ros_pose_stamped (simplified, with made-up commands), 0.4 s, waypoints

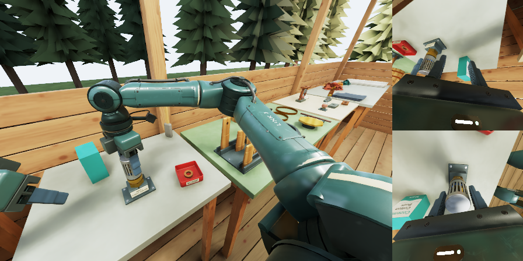R 457 -62 909, 0 0 -100, -96 -29 0, 53. L 406 100 956, 40 -28 -88, 57 82 0, 53. Base. Camera 104 -52 1200, 71 -50 -50, -57 -82 0
right_pose: {position: {x: 0.4573, y: -0.0619, z: 0.9095}, orientation: {x: 0.803, y: -0.596, z: -0.001, w: 0.001}}
right_gripper: {position: 0.0530}
left_pose: {position: {x: 0.4056, y: 0.1000, z: 0.9556}, orientation: {x: 0.290, y: 0.924, z: -0.075, w: 0.237}}
left_gripper: {position: 0.0533}
base: {forward: 0.0000, left: 0.0000, turn_left: 0.000}

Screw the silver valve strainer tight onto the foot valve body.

right_pose: {position: {x: 0.4571, y: -0.0621, z: 0.9089}, orientation: {x: 0.983, y: -0.182, z: 0.000, w: -0.002}}
left_pose: {position: {x: 0.4057, y: 0.1000, z: 0.9555}, orientation: {x: 0.290, y: 0.924, z: -0.075, w: 0.237}}
base: {forward: -0.0001, left: 0.0000, turn_left: 0.000}
